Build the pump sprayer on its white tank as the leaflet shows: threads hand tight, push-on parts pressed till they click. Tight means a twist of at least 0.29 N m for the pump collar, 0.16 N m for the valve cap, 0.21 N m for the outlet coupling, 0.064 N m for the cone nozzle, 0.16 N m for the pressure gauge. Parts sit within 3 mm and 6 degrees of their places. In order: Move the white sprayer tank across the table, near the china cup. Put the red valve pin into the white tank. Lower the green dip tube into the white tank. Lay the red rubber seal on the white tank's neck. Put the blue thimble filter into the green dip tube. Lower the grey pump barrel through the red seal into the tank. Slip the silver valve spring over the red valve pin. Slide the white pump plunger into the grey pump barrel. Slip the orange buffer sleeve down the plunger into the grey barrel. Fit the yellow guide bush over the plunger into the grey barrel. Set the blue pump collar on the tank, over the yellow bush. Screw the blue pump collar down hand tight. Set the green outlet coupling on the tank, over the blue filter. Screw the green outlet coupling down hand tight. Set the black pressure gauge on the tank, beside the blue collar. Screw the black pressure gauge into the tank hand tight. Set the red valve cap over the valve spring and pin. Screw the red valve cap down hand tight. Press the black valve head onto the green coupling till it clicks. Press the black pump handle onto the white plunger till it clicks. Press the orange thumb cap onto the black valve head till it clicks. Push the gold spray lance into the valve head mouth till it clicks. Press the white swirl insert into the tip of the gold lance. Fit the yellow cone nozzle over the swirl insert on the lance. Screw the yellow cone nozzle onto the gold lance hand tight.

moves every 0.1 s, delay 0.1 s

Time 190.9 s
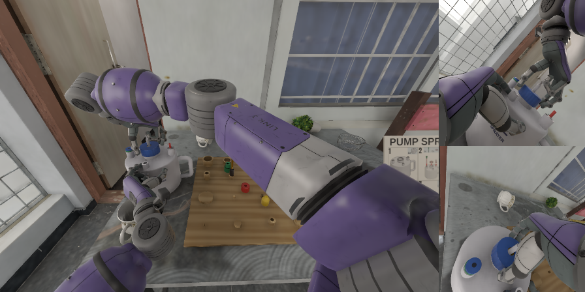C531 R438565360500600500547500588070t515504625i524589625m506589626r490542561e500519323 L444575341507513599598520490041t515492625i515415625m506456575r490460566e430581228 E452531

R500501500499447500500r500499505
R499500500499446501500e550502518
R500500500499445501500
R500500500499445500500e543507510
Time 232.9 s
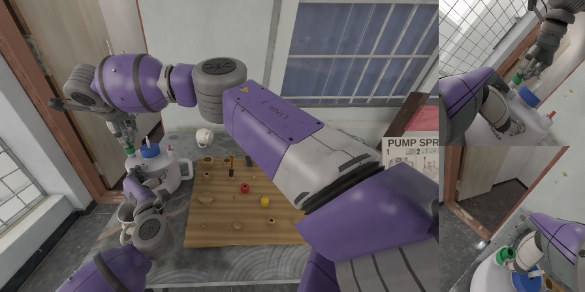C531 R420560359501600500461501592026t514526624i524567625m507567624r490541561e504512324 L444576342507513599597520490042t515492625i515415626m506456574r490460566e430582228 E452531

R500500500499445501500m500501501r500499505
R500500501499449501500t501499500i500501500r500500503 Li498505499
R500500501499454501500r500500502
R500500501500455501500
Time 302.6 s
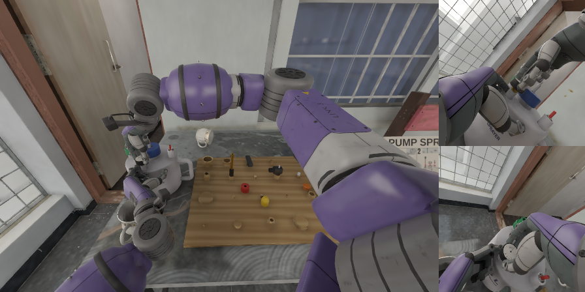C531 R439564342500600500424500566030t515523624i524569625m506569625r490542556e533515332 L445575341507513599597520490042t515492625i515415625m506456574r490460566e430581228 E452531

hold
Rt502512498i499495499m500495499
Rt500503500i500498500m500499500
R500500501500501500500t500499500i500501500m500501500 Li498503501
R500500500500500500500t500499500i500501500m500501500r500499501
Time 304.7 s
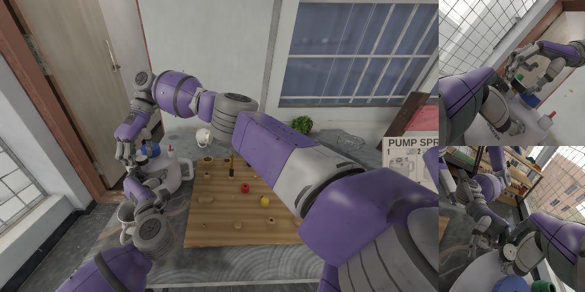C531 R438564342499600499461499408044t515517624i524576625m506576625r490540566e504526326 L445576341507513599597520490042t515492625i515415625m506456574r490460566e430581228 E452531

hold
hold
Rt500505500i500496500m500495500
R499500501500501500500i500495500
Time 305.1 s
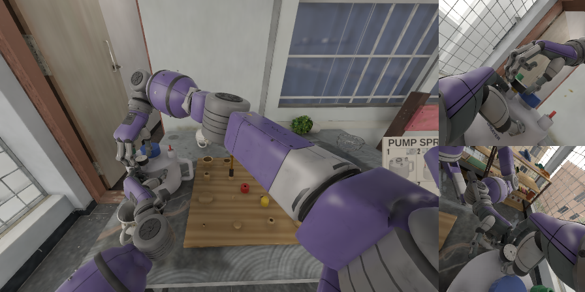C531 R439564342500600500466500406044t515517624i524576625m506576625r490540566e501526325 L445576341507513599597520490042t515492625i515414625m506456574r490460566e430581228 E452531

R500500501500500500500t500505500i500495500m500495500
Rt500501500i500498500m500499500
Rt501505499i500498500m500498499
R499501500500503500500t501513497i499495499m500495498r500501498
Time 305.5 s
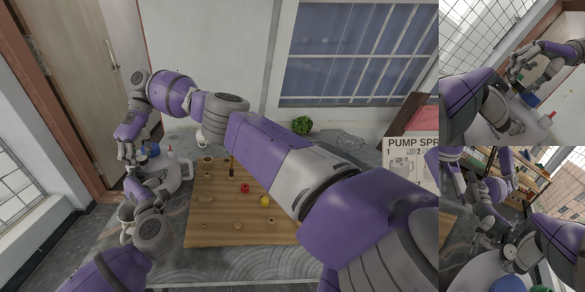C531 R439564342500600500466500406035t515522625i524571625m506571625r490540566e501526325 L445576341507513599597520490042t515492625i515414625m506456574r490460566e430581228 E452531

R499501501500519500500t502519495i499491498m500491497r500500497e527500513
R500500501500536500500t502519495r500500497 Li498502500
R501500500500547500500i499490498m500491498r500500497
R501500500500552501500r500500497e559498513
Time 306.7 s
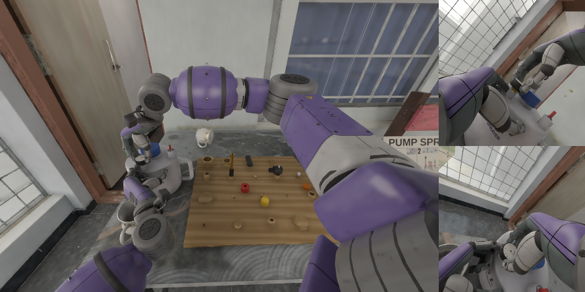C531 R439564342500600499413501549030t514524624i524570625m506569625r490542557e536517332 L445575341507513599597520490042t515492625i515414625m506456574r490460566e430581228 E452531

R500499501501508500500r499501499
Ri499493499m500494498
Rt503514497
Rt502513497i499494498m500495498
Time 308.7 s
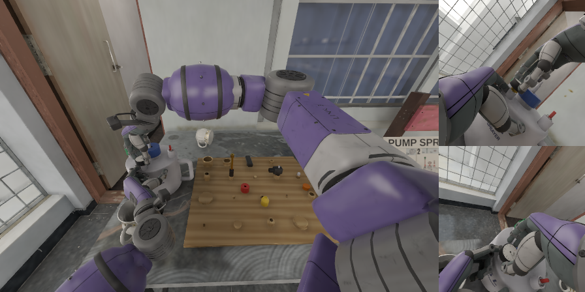C531 R439564342501600500411501546044t515517625i524576625m506575625r490541559e535518332 L445576341507513599597520490042t515492625i515415625m506456574r490460566e430581228 E452531

R500500501500455501500r500499506e503512502
R500500501500454500500r500499505
R499500501500453500500
R499501501499450500500r500500502
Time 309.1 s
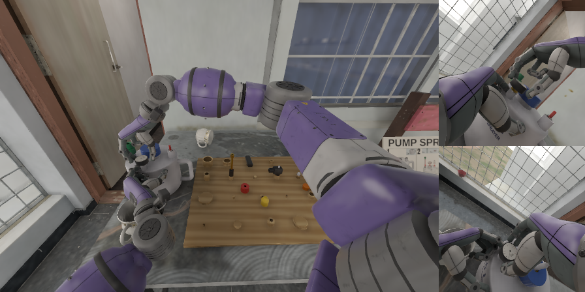C531 R439564342501600500401501487045t514516625i524577625m506576625r490540565e535522333 L444576341507513599597520490042t515492625i515414625m506456574r490460566e430581228 E452531

R500501500499449500500
R500501500500448500500
R499501500500452500500 Li498503501
R499501499500458500500
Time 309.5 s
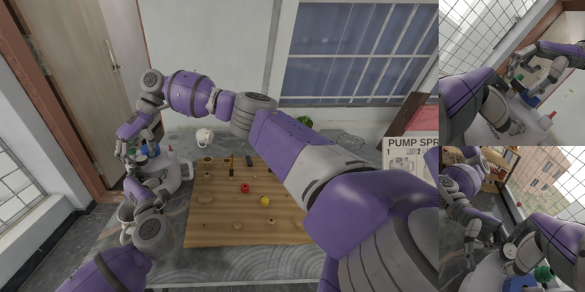C531 R438564342499600499444499417045t514516625i524577625m506576625r490540566e511527329 L444576341507513599597520490042t515492625i515415625m506456574r490460566e430581228 E452531

R500500499500473499500
R500500500501490498500
hold
Li497502499
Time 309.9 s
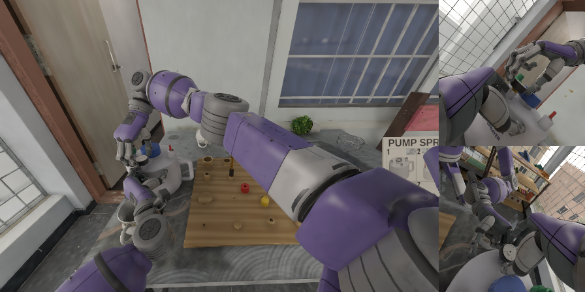C531 R438564342500600499466499406045t514516625i524577625m506576625r490540566e501526325 L444576341507513599597520490042t515492625i515415626m506456574r490460566e430581228 E452531

Rt501503500i500498500m501498500
R500500501500501500500t501506500i500495500m501495500
Rt500506500m500495500
R500501501500500500500t500505500i500495500m500495500
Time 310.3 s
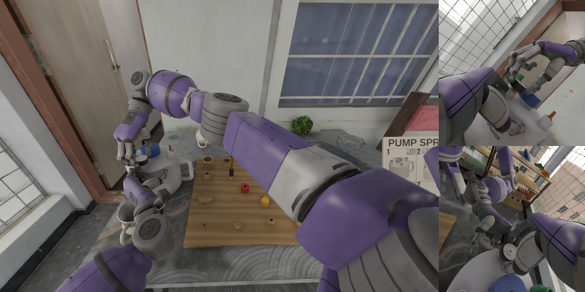C531 R438564342500600500465500406038t515520625i524574625m507573625r490540566e501526325 L444576341507513599597520490042t514492625i515415625m506456574r490460566e430581228 E452531

Rt500501500i500499500m500499500 Li498502500
Rt500505499i499498500m500498499r500500499
R500500501500502500500t501512497i499495499m500495498r500500497
R500500501500516500500t501519495i499491498m499491497e525499512
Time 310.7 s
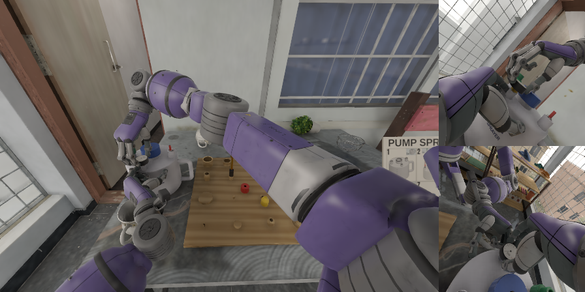C531 R438564342500600500465500406033t515523624i524572625m506571625r490540566e501526325 L445576341507513599597520490042t515492625i515414625m506456574r490460566e430581228 E452531

R500500501501533500500r500500497
R501500501500545500500t501518495i499490498m500490497r500500497
R500500501500550501500t502518495e556498514
R500500501500551501500r500500497
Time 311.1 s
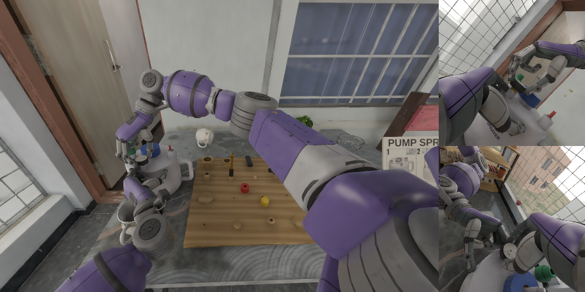C531 R438564342501600501417501445030t515525624i524571625m507570625r490540561e524526332 L445575341507513599597520490042t515492625i515414625m506456574r490460566e430581228 E452531

R500500501500549501500
R500500501500547501500r500501497e528486500 Le501501500
R500500500500545501500 Li498503500
R499500500500545501500
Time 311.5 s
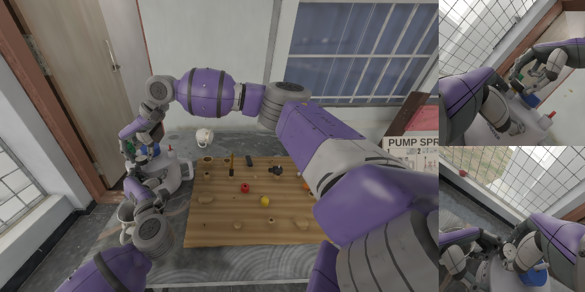C531 R439564342501600500400501505030t515525624i524570625m507570625r490541558e535522333 L445575341508513599597520490042t515492625i515414625m506456574r490460566e430581228 E452531

R499500500500546500500t502517496m499491498r500501498
R499500501500543500500e488486497
R499500501500527501500t502517496i498492498m499492498r500501499
Rt502516496i499493499m500494498r500501499
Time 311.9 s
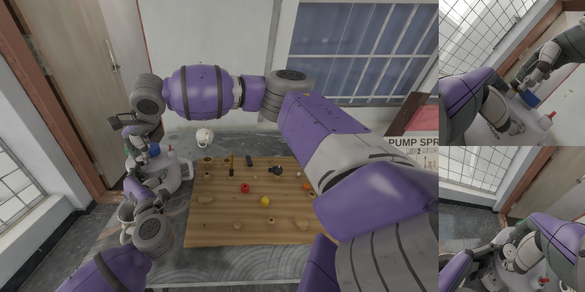C531 R439564342500600500424500565030t515524624i524569625m506569625r490542556e533516332 L444576341507513599597520490042t515492625i515414626m506456574r490460566e430581228 E452531

Rt502514497i499495499m500495498
Rt501513497 Li498503499
Rt501509498i499496499m500496499
Rt500503500i500499500m500499500
Rt500499500i500501500m500501500
Ri500502500m500501500 Li498504500
Rt500499500i500502500m500502500
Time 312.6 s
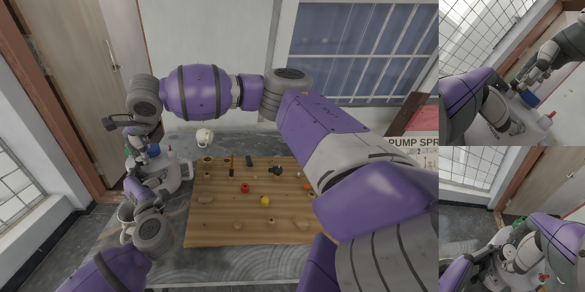C531 R439564342500600500425500566035t515521625i524571625m506570625r490543555e533515332 L444576341507513599597520490042t515492625i515414625m506456574r490460566e430581228 E452531

Rt500499500i500503500m500503500
R500500500500497500500t500495500i500505500m500506500r500499502
R500501500500481500500r500499505
R500501501500463499500t500497500r500499505
R500500502500455500500r500499505
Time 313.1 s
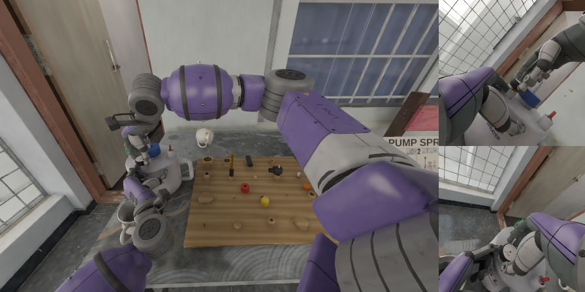C531 R439564342500600500417500557043t515517625i524576625m506575625r490542558e535517332 L445576341507513599597520490042t515492625i515414625m506456574r490460566e430581228 E452531

R500500501499454501500r500499505
R500500501499453500500r500499505
R499500500500452500500t500501500
R499500500500450501500 Li497504501
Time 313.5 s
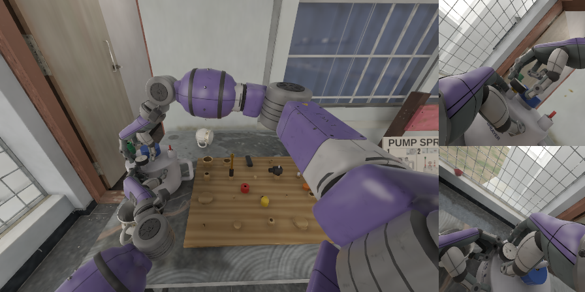C531 R439564342501600500402501482045t515516625i524576625m506576625r490541565e531525333 L444576341507513599597520490042t515492625i515414625m506456574r490460566e430581228 E452531

R500501501499448500500
R499501500499448500500
R499501499500452500500e440496483 Li498504500
R500501500501463499500
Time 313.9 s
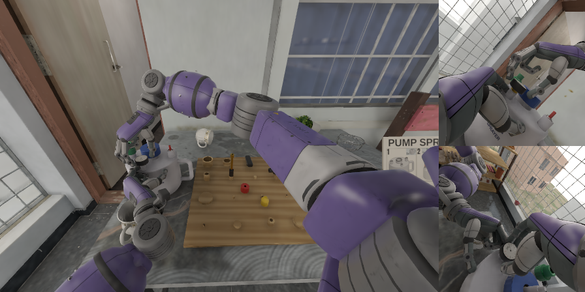C531 R438564342499600499442499418044t515517625i524576625m506576625r490541566e509527329 L444575341507513599597520490042t515492625i515415626m506456574r490460566e430581228 E452531

R500499501501480499500 Li498503499
hold
hold
hold
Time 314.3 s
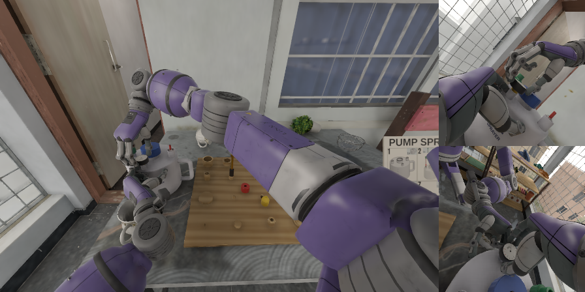C531 R438564342500600499465499406044t515517625i524576625m506576625r490541566e501525325 L444575341507513599597520490042t515492625i515415626m506456574r490460566e430581228 E452531

Rt500505500i500496500m500496500
Rt500506500i500495500m500495500
Ri500495500m500495500
R500500500500499500500t500504500i500495500m500495500
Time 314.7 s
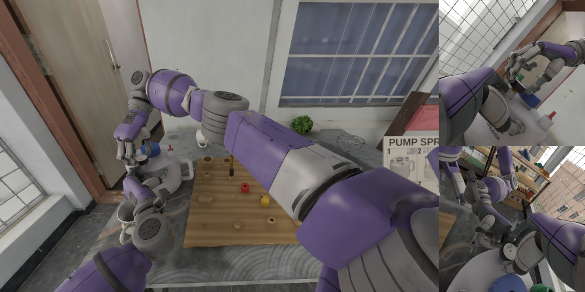C531 R438564342500600500465500406036t515522625i524573625m506572625r490541566e501525325 L445575341507513599597520490042t515492625i515415625m506456574r490460566e430581228 E452531

Rt500504499i499498500m500498500 Li498503499
R500501501500503500500t501512497i499495499m500495498r500500498
R500501501500519500500t501519495i499492498m500492497r500500497
R500500501500536500500e550503521
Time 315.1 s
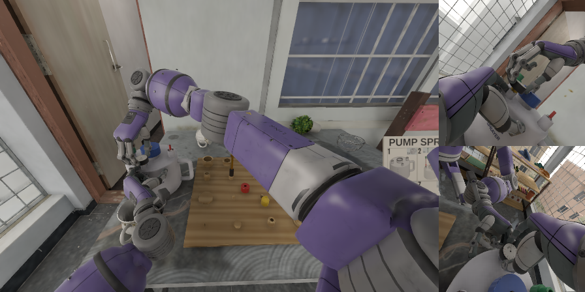C531 R438564342500600500464500407032t515524624i524571626m506571625r490541565e502525325 L445575341507513599597520490042t515492625i515414625m506456574r490460566e430581228 E452531

R501500501500547500500t502519495i499489498m500490497r500500497
R500500500500552501500r500500497 Li498504500
R500500500500552501500t502518495e551491507
R500500501500549501500t502517496i498491498m499492498r500501497
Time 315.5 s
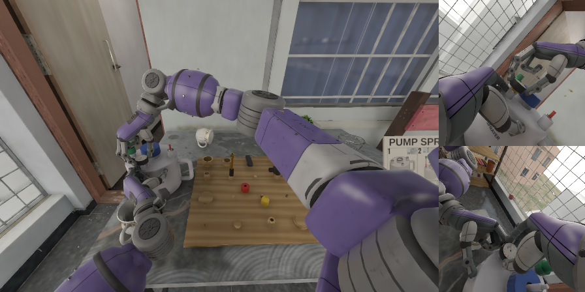C531 R439564342501600500410501456030t515525624i524570626m507570625r490541561e529525333 L445575341508513599597520490042t515492625i515414625m506456574r490460566e430581228 E452531

R500500501500547501500t502515496i498492498m499493498
R500500500500547501500t502513497i499493498m499494498r500501497
R500500501500545501500t501511498i499494499m500495499 Li498504501
R499500501500546500500r500501498e494484497
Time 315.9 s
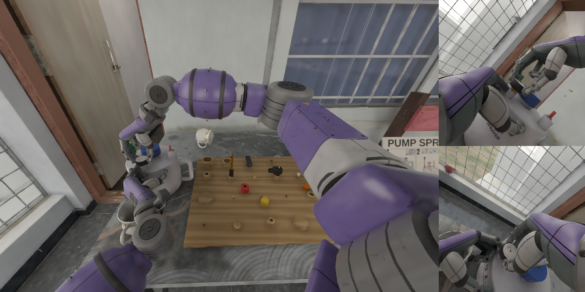C531 R439565342501600500403501525031t515524624i524570625m506570625r490542558e536520333 L444576342508513599597520490042t515492625i515414625m506456574r490460566e430581228 E452531

R499500501500541500500
R499500501500523501500t502511498i499495499m500496499r500501499 Li499504500
Rt502510498i499496499m500497499
Rt502509498i499498499m500498499
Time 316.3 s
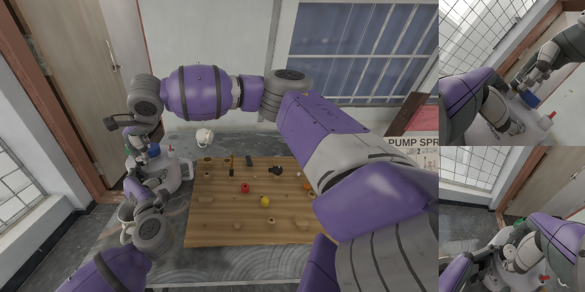C531 R439564342500600500424500566031t514523625i524569626m506569625r490543556e533516332 L444575341507513599597520490042t515492625i515415626m506456574r490460566e430581228 E452531

Rt502508498
Rt501505499m500499499 Li498504499
Rt500501500i500499500m500499500
Rt500499500i500501500m500501500 Li498503499
Rt500499500i500502500m500502500
Rt500499500i500502500m500503500
Rt500498500i500503500m500503500
R500500500500494499500t500495500i500505500m500505500r500499502
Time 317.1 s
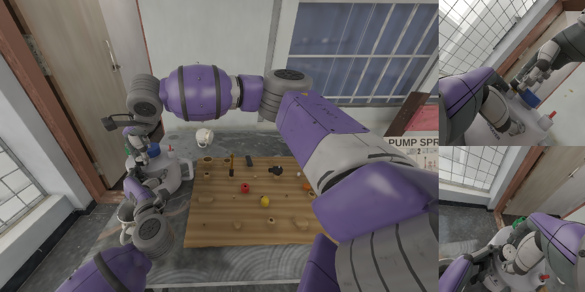C531 R438564342500600500425500566037t515520625i524572625m506572625r490543556e533516332 L444576341507513599597520490042t515492625i515414625m506456574r490460566e430581228 E452531

R500501500500477499500t500496500r500498506
R500501501500462500500t500498500r500497507e513509502
R501500501499456501500r500498506
R500500501499454500500r500500504
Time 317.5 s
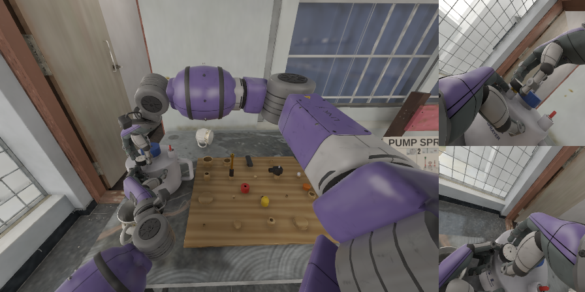C531 R439564342501600500405501531045t514516625i523577625m506576625r490540562e536519333 L444575341507513599597520490042t515492625i515414625m506456574r490460566e430581228 E452531

R499500501500453500500r500500503 Li497504500
R499500500500452501500
R500501500499450501500
R500501501500447500500
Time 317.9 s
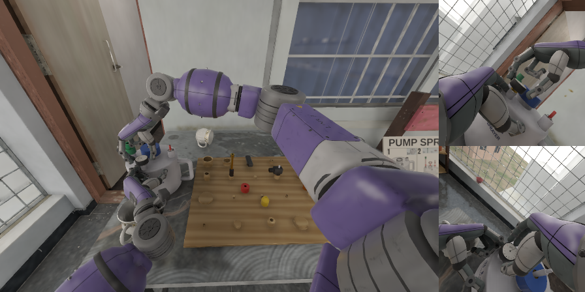C531 R439564342501600500405501470045t514517625i523577625m506576625r490540566e531524333 L445575341507513599597520490042t515492625i515414625m506456574r490460566e430581228 E452531

R499501500500450500500
R499501500500454499500 Li498504500
R500500500500466499500
R500500499501483499500
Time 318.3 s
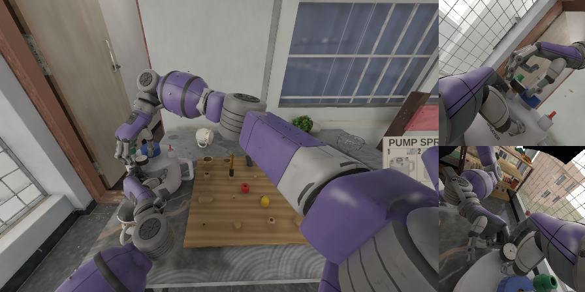C531 R438564342499600499458499409045t514517625i523577625m506576625r490540566e503527326 L444575341507513599597520490042t515492625i515415625m506456574r490460566e430581228 E452531

hold
hold
hold
Rt501506500i500495500m500495500
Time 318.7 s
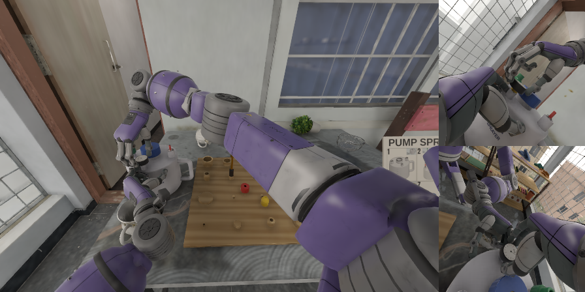C531 R438564342500600500465500406045t514517625i523577625m506576625r490540566e501526325 L444575341507513599597520490042t515492625i515415625m506456574r490460566e430581228 E452531

R500500501500501500500
R500500501500500500500t500506500m500495500
Rt500505500i500496500m500496500
Rt500504499i500499500m500498500
